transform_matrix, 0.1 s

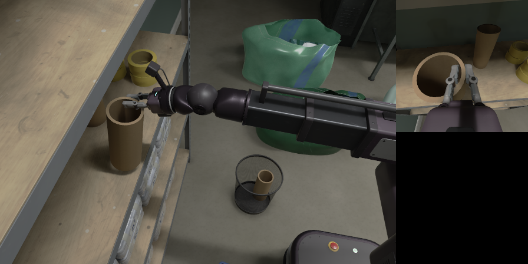R 94 868 1183, 5 96 -27, 100 -5 0, 12. Camera -421 604 1743, 62 11 -77, 19 -98 2
matrix: 0.010 0.999 0.048 0.094 0.271 -0.049 0.961 0.868 0.962 0.003 -0.272 1.183; gripper: 0.012

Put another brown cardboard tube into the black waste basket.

matrix: 0.022 0.998 0.067 0.114 0.278 -0.070 0.958 0.818 0.960 -0.002 -0.278 1.182; gripper: 0.000
